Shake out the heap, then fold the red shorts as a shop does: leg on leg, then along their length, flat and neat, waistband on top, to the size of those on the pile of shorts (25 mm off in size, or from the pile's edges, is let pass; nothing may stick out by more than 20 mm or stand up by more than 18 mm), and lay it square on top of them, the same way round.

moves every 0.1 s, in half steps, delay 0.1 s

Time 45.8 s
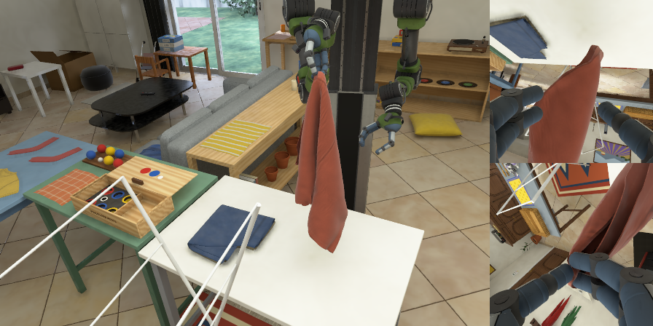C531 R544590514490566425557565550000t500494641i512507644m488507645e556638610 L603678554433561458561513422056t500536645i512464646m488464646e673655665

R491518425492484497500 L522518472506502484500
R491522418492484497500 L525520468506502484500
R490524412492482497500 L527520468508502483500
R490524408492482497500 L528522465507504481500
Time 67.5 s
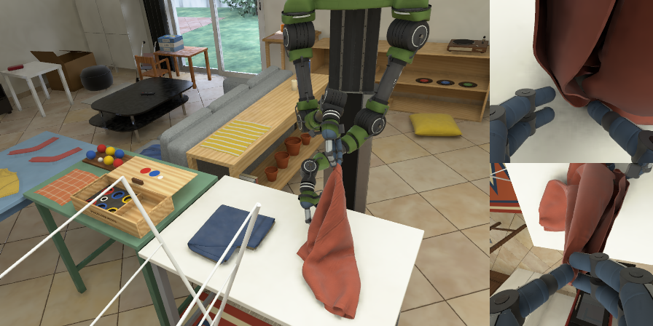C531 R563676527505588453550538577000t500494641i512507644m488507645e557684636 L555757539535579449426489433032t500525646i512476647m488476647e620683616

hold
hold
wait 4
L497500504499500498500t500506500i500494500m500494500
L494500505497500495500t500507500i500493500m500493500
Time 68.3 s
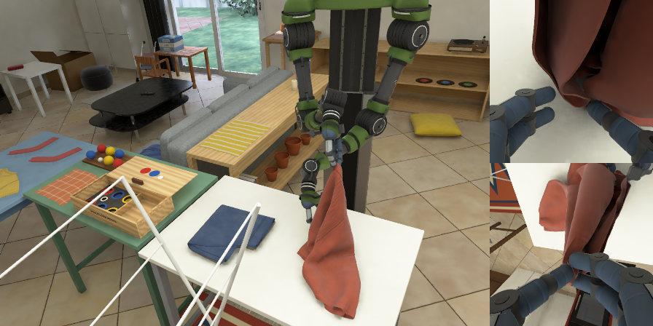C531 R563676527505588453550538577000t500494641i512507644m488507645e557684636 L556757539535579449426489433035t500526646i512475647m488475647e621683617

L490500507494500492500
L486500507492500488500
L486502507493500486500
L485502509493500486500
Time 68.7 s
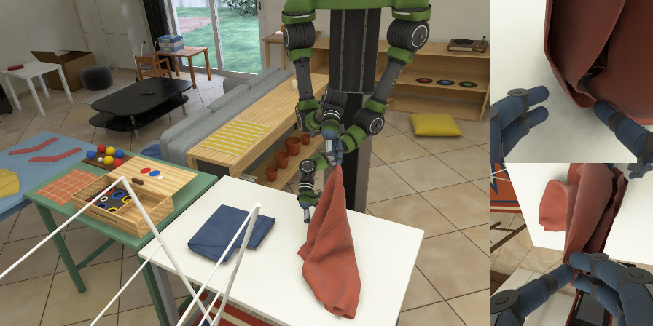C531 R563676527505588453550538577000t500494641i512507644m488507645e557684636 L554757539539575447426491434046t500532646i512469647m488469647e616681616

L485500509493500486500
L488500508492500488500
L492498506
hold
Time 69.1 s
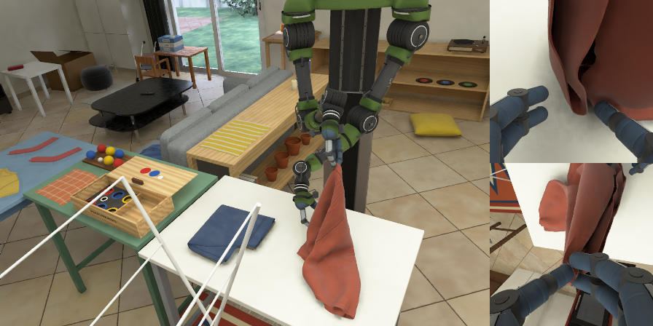C531 R563676527505588453550538577000t500494641i512507644m488507645e557684636 L552757540544570444425494434046t500532646i512469647m488469647e610678615

hold
hold
hold
hold
hold
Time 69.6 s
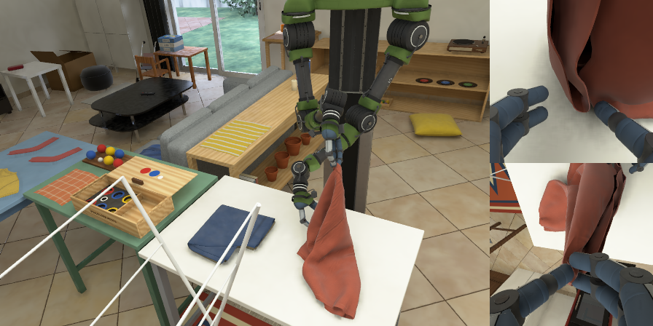C531 R563676527505588453550538577000t500494641i512507644m488507645e557684636 L551757541544570443425494434046t500532646i512469647m488469647e609677615

hold
L504498498
L506500495
L509500491502500499500
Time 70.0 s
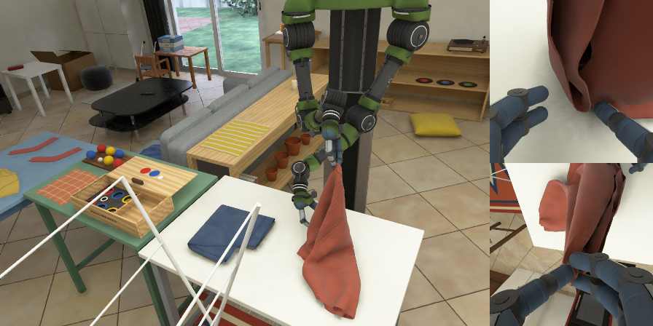C531 R563676527505588453550538577000t500494641i512507644m488507645e557684636 L552757540544570444425494434046t500532646i512469647m488469647e609677614

L511500490
L510500489
L512500488
L512498488
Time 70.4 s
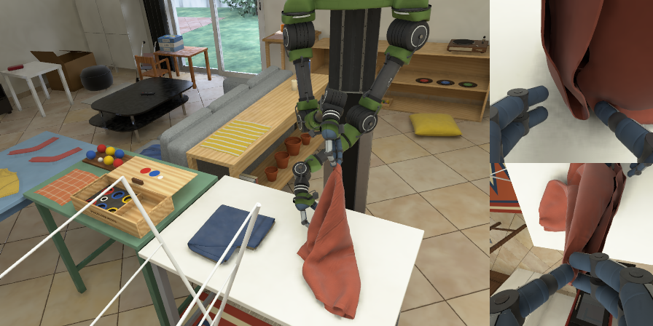C531 R563676527505588453550538577000t500494641i512507644m488507645e557684636 L553757539545570444425495434046t500532646i512469647m488469647e610677614

L512498488
L510498489
L509500491
L506500495
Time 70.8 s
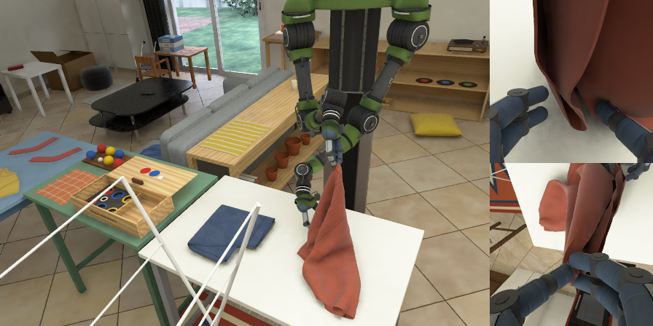C531 R563676527505588453550538577000t500494641i512507644m488507645e557684636 L554757536545570444425495434046t500532646i512469647m488469647e611678613

hold
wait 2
Lt500499500i500501500m500501500
Lt500493499i500506499m500506499
Lt500486496i500511497m500511497
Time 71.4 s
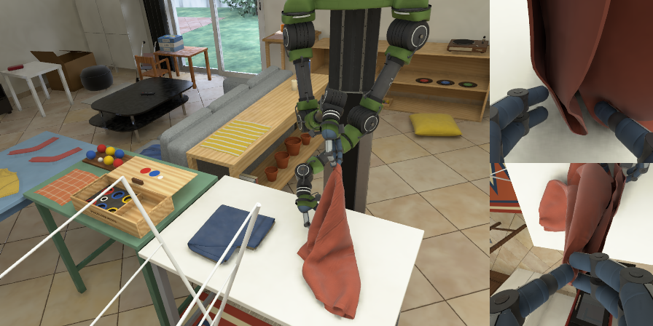C531 R563676527505588453550538577000t500494641i512507644m488507645e557684636 L555758536545570444425495434043t500530646i512470647m488471647e611678613

Lt500483495i500514497m500514497
Lt500488497
Lt500496500i500505500m500505500
Lm500501501
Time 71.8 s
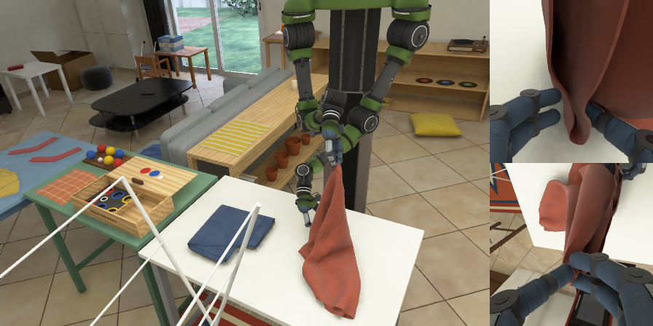C531 R563676527505588453550538577000t500494641i512507644m488507645e557684636 L555758536545570444425495434015t500515641i512483644m488483644e611678613

L504498503t500504502i500498501m500498501
L504498503499500498500t500507503i500495502m500495502
Lt500509503i500494502m500493502
Li500495501
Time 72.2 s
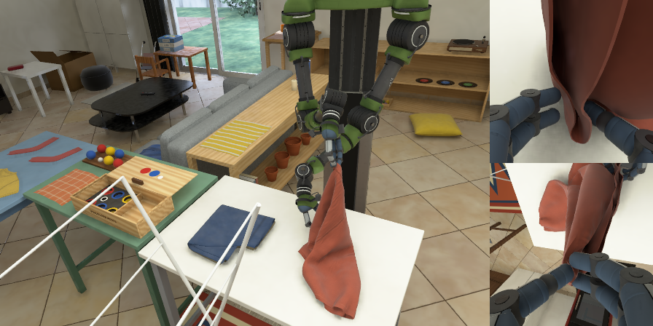C531 R563676527505588453550538577000t500494641i512507644m488507645e557684636 L555758536545570444425495434025t500521645i512479646m488479646e611678613

hold
hold
Lt500497499i500502500m500503499
Lt500492497i500506498m500507498
Lt500486495i500510497m500511497
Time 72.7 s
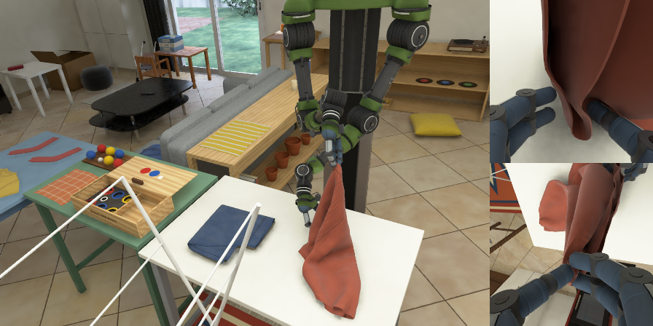C531 R563676527505588453550538577000t500494641i512507644m488507645e557684636 L555758536545569444425496434026t500521645i512479646m488479646e611678613

Lt500487496i500510497m500510497
Lt500485494i500513496m500513496
L502498504t500490496
Lt500492497i500509498m500508498
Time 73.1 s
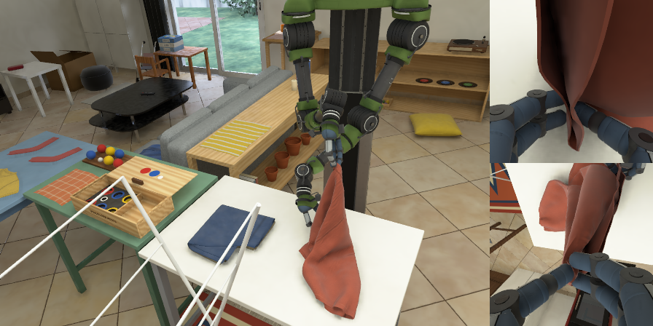C531 R563676527505588453550538577000t500494641i512507644m488507645e557684636 L555758536545569444425495434000t500506639i512491642m488491643e611678613

Lt500497500i500504500m500504500
L504498503t500500502i500501501m500501501
Lt500497500i500503499m500504499
Lt500497500i500503499m500503499
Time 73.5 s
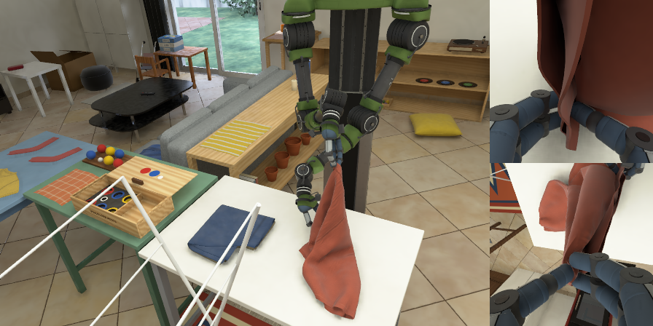C531 R563676527505588453550538577000t500494641i512507644m488507645e557684636 L555758536545569444425495434000t500507641i512491644m488491644e611678613

Lt500500501i500501500m500501500
Lt500499501i500502500m500502500
Lt500494498i500507498m500506498
L502498504t500490495i500510496m500509496
Lt500484491i500515494m500515494
Lt500482490i500516493m500516493
L504498503t500481489i500517492m500517492
Lt500480488i500518491m500517491
hold
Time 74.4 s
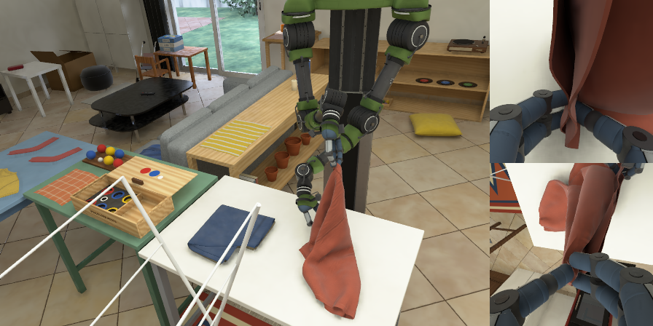C531 R563676527505588453550538577000t500494641i512507644m488507645e557684636 L555758536545569444425495434000t500506642i512493644m488493644e611678613

hold
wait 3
R496498502 L511496504496502506500
R490498502498500501500 L520494504493504514500
R486498502 L529490506491506518500
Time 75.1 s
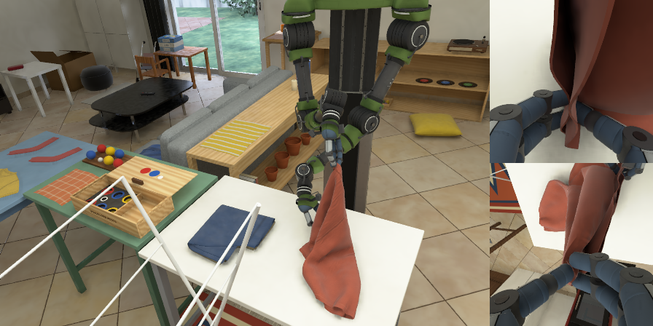C531 R563676527505588453550538577000t500494641i512507644m488507645e557684636 L556758537544570443425494434000t500506642i512493644m488494644e614680615

R484498503496500500500 L532488507491506519500
R482498504 L534484506491508518500
R479498503496502500500 L536484505491508518500
R478498504 L537482505490510516500
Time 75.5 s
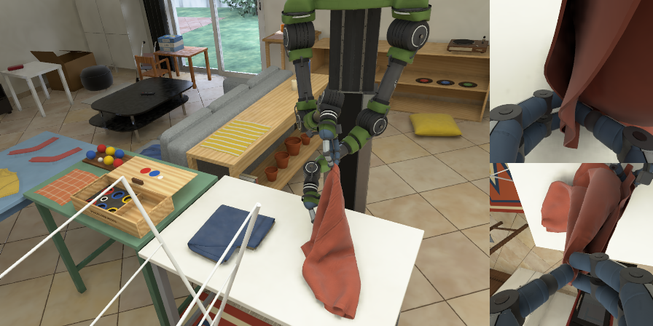C531 R560676527505587452550540577000t500494641i512507644m488507645e556685637 L560756537535571439424484437000t500506642i512493644m488494644e626686620

R475498503 L537480505492510515500
R475498503497500499500 L539478504491510513500
R475498503496500500500 L538476502491512513500
R475498503 L540476501490512511500
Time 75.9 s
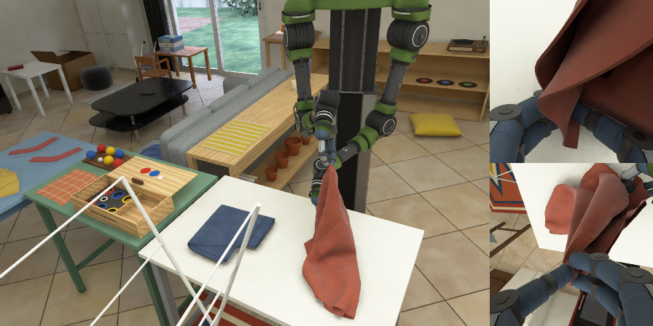C531 R557676527504587451551540576000t500494641i512507644m488507645e555685637 L565754537527571435422476442000t500506642i512493644m488494644e635689624

R473498504496502500500 L539474499490512511500
R473496504496502500500 L541472498489512510500
R472498502496502500500 L540470497489514510500
R470498503496502500500 L540468497489514510500t500480488
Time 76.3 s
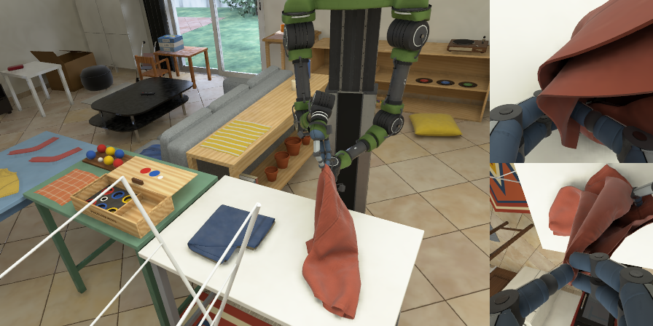C531 R552676527504586449551542575000t500494641i512507644m488507645e553686639 L571749537517568429420467449000t500506642i512493644m488494644e647691630

R469498504496502500500 L541466494488514508500
R469498504494500501500 L540462492487514506500
R469496504492500502500 L542460487487516506500
R467496504492500502500 L543456484485516505500
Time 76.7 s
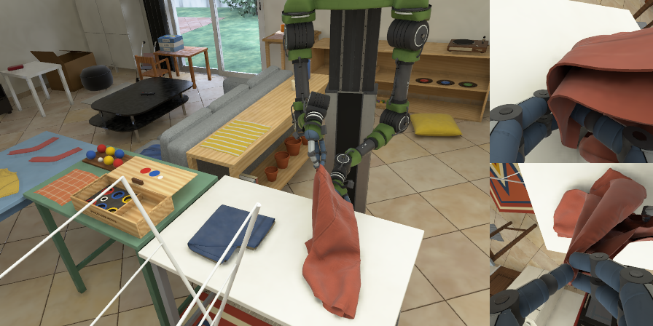C531 R547676527504584447552544573000t500494641i512507644m488507645e552687641 L577744535509565424418461457000t500506642i512493644m488494644e655692635

R467494504492500502500 L546452481485516505500
R464494504490500502500 L548448480482516504500
R464492504490500502500 L547442478481516502500
R464492504490500502500 L546438476479518499500
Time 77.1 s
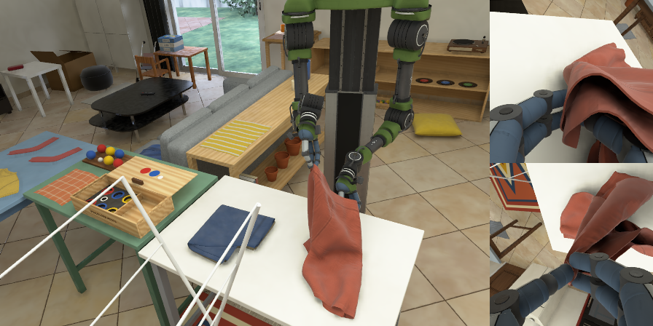C531 R543675527503582444551547572000t500494641i512507644m488507645e550687642 L583738532501560420416456466000t500505642i512493644m488494644e660691639

R464490504490500502500 L545436474479518497500
R469492504492500502500 L539438475480516496500
R470492503492500502500 L534444478482516495500
R473492504492500502500 L529444478482516495500
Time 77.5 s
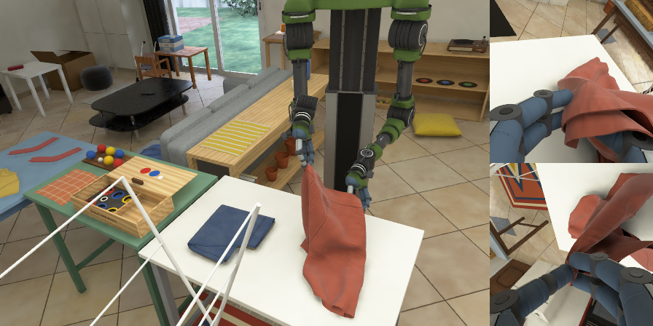C531 R537674527502579439551551569000t500494641i512507644m488507645e549688645 L590728528493550414413454481000t500505642i512493644m488494644e663691645

R472492502492500502500 L527442478481516493500
R472490502489500501500 L527438477478518490500
R472490502489500501500 L522434476477520489500
R472488502489500501500 L516434477478524486500
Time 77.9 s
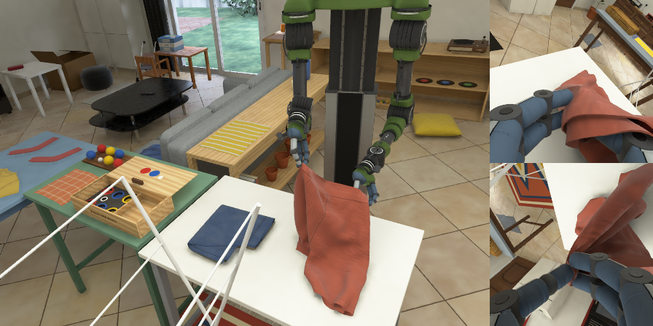C531 R532673527502577436550555567000t500494641i512507644m488507645e548688647 L594719524487542410410456493000t500505642i512493644m488494644e663690648

R475488503490500502500 L509434481479524483500
R477488502490500502500 L505436482478526482500
R478490501488500503500 L500436482479526479500
R478490501488500503500 L500438482478526477500
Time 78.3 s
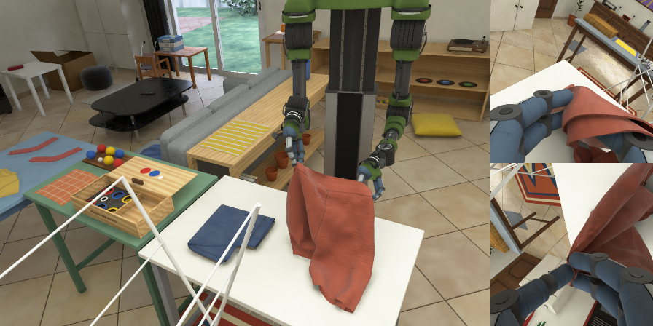C531 R528672527501573432550559564000t500494641i512507644m488507645e547689648 L596709520478533408407464510000t500505642i512493644m488494644e661691648

R481488502488500503500 L498438481479524474500
R481488502488500503500 L498440481479524474500
R481486502488500503500 L498440481478524473500
R480488500488500503500 L498440481479524470500
